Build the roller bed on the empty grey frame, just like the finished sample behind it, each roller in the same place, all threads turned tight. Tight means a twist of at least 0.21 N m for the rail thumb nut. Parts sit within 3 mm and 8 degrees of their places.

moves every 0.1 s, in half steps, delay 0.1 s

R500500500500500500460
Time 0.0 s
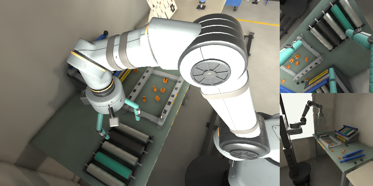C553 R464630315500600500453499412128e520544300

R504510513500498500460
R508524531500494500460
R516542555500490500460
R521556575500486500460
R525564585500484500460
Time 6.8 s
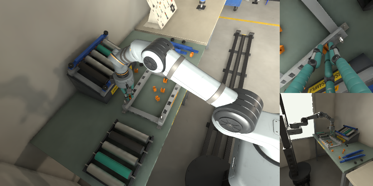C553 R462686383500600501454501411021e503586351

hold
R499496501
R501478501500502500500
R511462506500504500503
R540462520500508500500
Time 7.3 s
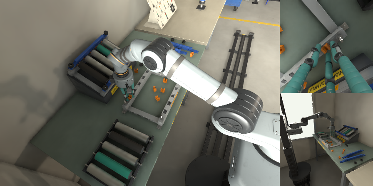C553 R462685383500600501453501412030e503585350

R568472537499514501500
R588490548499518501500
R593506551499518499500
R592516549499518499500
R591522548500518500500e545498534
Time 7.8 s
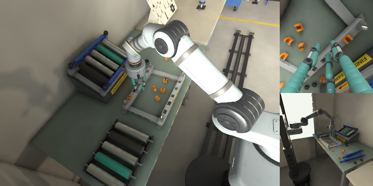C553 R480680393500600500442500418034e514575357

R585530545500516500500
R569536535500514500500
R542538523500510497500
R517532508499506499500
R501518501
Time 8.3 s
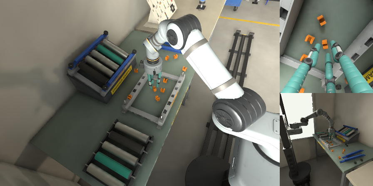C553 R500688404500600499431499428034e524577366

hold
hold
hold
R499512499501502499500
R499524499503504500493
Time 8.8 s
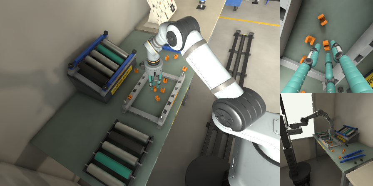C553 R500690404500600499431499428034e524578367

R499524501
R501516501
R501508501
hold
hold
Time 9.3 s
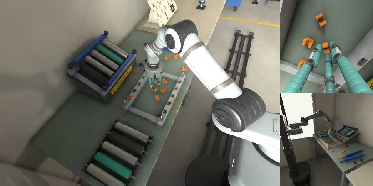C553 R500695404500600501429500429027e523581367

R500500500501500499487
hold
hold
hold
hold
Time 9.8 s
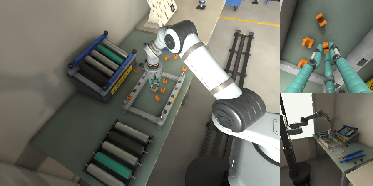C553 R500695404500600501429501429020e523581367

R500500500500500500492
hold
hold
R493480499499510501500
R479458496499524501500
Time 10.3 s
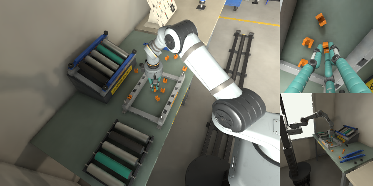C553 R500695404500600501429501429019e523581367

R452446489500538500500
R425446482499550499500
R408450479499556499500
R404460480500558500500
R411476482501554501500
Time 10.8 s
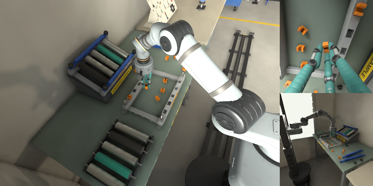C553 R485682401500600500408500461019e517579361

R425494484501546501500
R453512490500530503500
R482522499499516501500
R496516501
R501506501501502501500
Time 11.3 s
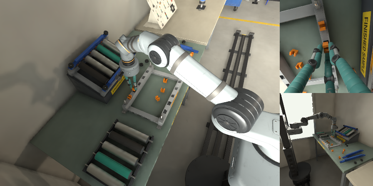C553 R469681397500600499400500496019e509588358

hold
hold
hold
R499504501499496499500
R500508500499492499500
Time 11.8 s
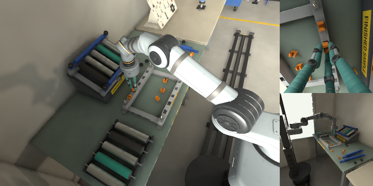C553 R469682397500600500400500497019e509588358

R500510500
R500510500
R500510500
R500510500
R500510500
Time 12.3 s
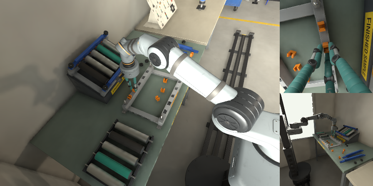C553 R469685397500600499400500493019e508590359

R500508500
R500506500
hold
hold
R500502500500500500511
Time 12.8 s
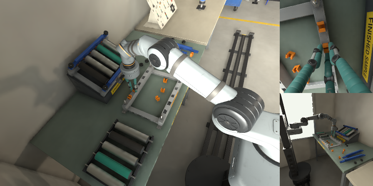C553 R469686397500600500400500493019e508591359

hold
hold
hold
R500490500
R501472501500502500500
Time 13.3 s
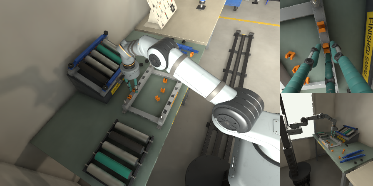C553 R469686397500600500400500493031e508591359

R518464513500506500503
R545468531500512500500
R569478547500516500500
R579490554500518500500
R579500554500518500500
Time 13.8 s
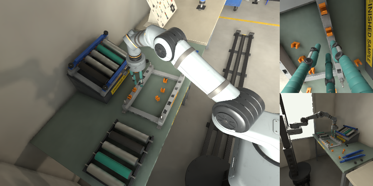C553 R480679404500600500400500503034e514584361

R572504549500516500500
R557504540501514499500
R540502528501510499500
R521500513
hold
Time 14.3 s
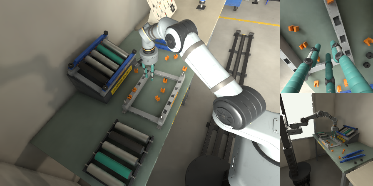C553 R495680415500600500401500516034e523582369

hold
hold
B500497500
B500489500
B500476500
B500464500
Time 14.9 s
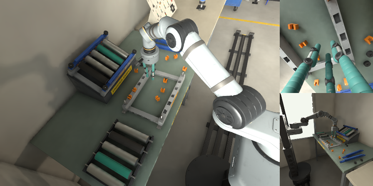C553 R496679417500600501401500516034e525582371

R504502507 B500453500
B500445500
B500440500
B500438500
B500438500
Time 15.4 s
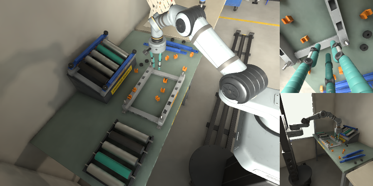C553 R509679440500600501401500516034e537582394

B500439500
B500444500
B500452500
B500461500
B500472501
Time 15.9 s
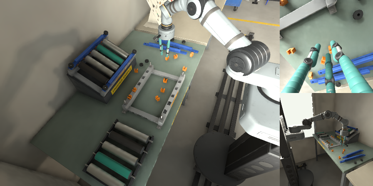C553 R524680469500600500401500516034e552582422

B500484501
hold
hold
hold
hold
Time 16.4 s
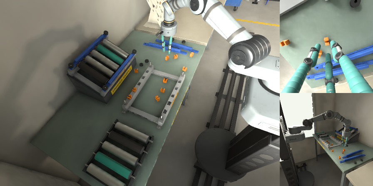C553 R527679475500600500401500515034e556582429

hold
hold
hold
hold
R501522501
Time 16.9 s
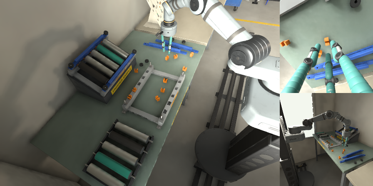C553 R527679475500600501401500515034e556582429

R501544504
R500560506
R500562506500500500493
R500550503
R499530501
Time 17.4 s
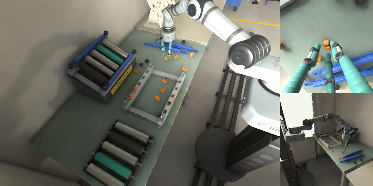C553 R528691476501600500401501515033e555590432

R499514499
hold
hold
R500498500500500500486
hold
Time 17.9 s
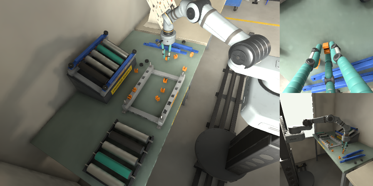C553 R527695476500600500401500515027e554593432

hold
hold
hold
R500500500500500500492
hold
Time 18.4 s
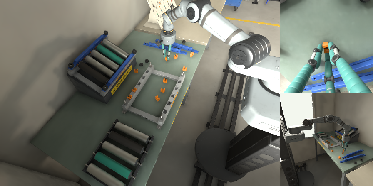C553 R527695476500600500401500516020e554593432

hold
R496480496
R487458487500498500500
R469444466500494500500
R453440448500492500500
R441444438499492499500
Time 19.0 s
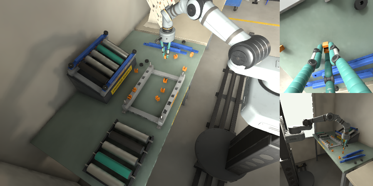C553 R524688473500600501401500513019e553587429

R436448433499492499500
R436454433499492499500
R435454432499492501500
R434460431499492501500
R434470431500492500500
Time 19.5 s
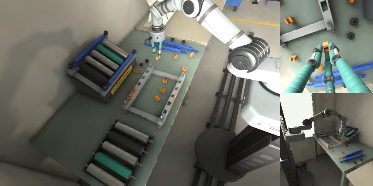C553 R507673455500600500400500506019e544577415

R436490433500492500500
R442512439500494500500
R458540458500494500500
R475558477499494501500
R489552491499496501500
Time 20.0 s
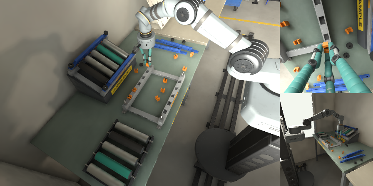C553 R491673438501600501400501499019e535579404

R496536499
R500518500
hold
hold
hold
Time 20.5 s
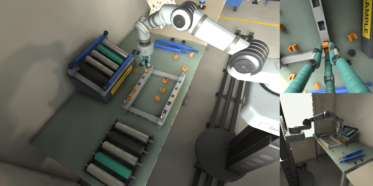C553 R490682437500600500400500497019e533584405

hold
R500504500500498500500
R500508500
R500510500
R500510500
R500510500
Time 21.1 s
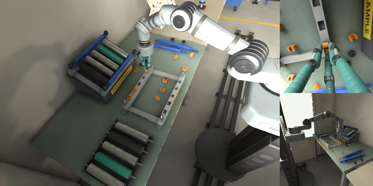C553 R490683437500600500400500496019e533585405

R500510500
R500510500
R500510500
hold
hold
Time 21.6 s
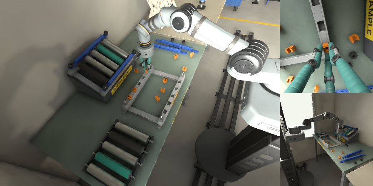C553 R490686437500600500400500496019e533586405

R500500500500500500511
hold
hold
hold
R500496500
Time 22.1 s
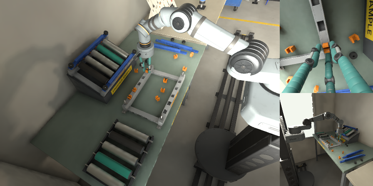C553 R490686437500600500400500496031e533586405

R501478501
R504458504500498500503
R516440513500494500500
R531434523500492500500
R552448541500492500500
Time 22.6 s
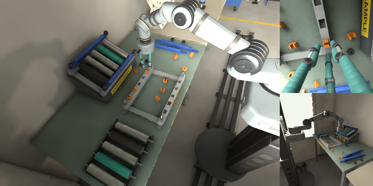C553 R491678438500600500400500494034e535580405

R571470554499492499500
R579494562499492499500
R581508564499490499500
R582518562499490499500
R579524560500490500500
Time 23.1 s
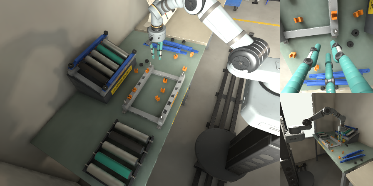C553 R510671453500600500401500486034e546572414

R579528560500490500500e540512540
R578528561501490499500
R576528560501490499500
R575532558500492500500
R568540554500492500500
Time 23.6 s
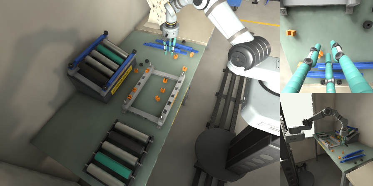C553 R531678469500600500403500476034e558575426

R555544544500492500500
R531540523501494499500
R511532509
R500516500
R500504500
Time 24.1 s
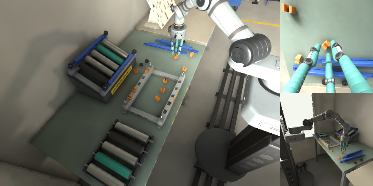C553 R543689479500600500405500470034e564582435

hold
hold
R500512500
R500526500500500500493
R500528500
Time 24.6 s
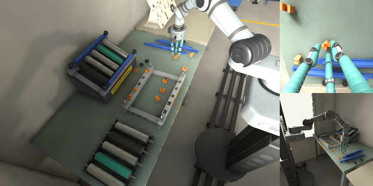C553 R544691479500600500404500470034e564583435

R500520500
R500510500
hold
hold
R500498500499500501487
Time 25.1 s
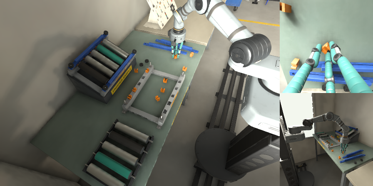C553 R544695479500600500404500470027e563586436

hold
hold
hold
hold
R500500500500500500492
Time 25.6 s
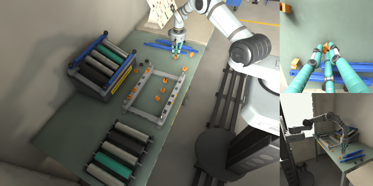C553 R544695479500600500404500470020e564586436

hold
hold
R500480492500494500500
R499460479500488500500
R497448449500482500500
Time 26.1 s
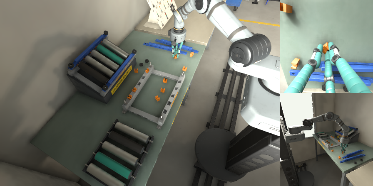C553 R544693478500600500405499469019e564584436

R494446421500476500500
R494450407500472497500
R494458401499470496500
R494462401497472497500
R495462401497472500500
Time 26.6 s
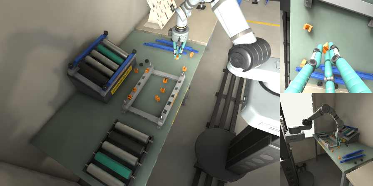C553 R543680458500600501415500448019e562565419

R496464400499472499500
R496466400499472499500
R495472398497472497500
R495480398497472497500
R495498401499472499500
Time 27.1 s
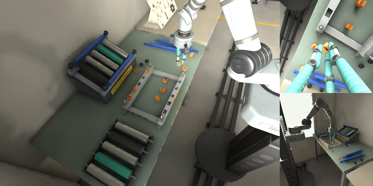C553 R541670431499600501431501427019e562551398

R496518408499474499500
R497542432499478499500
R497556458497480500500
R499550482497486500500
R500536494500492500500
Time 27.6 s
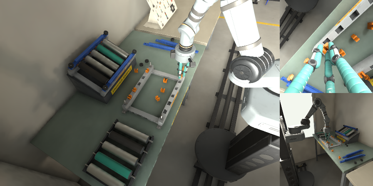C553 R541677410500600501450501413019e557551389

R500518500501496501500
hold
hold
hold
hold
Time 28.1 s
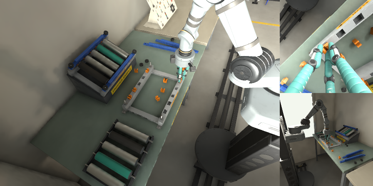C553 R541682409500600501454501411019e555554392

R499502501499498499500
R499506504497496500500
R499508504
R500510503
R501510499
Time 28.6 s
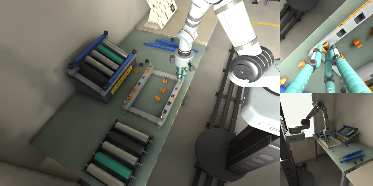C553 R540684410500600499455500411019e555555393

R499510499
R500510500
R500510500
R500506500
R500500500
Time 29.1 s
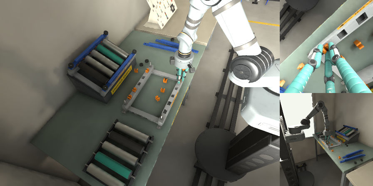C553 R540686410500600500455500411019e553557395

hold
hold
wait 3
R500500500500500500511
hold
hold
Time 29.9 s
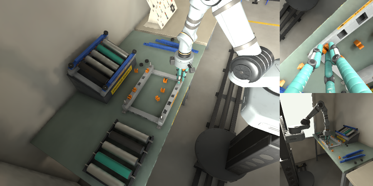C553 R540686410500600500455500411024e553557395

hold
hold
R500488500
R500468500500498500503
R504446507500494500500
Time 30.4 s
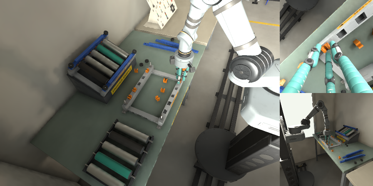C553 R540684410500600500455500411030e554556394

R508430520500488500500
R517440540500486500500
R527466561499486499500
R532498578499484499500
R535524586500484500500
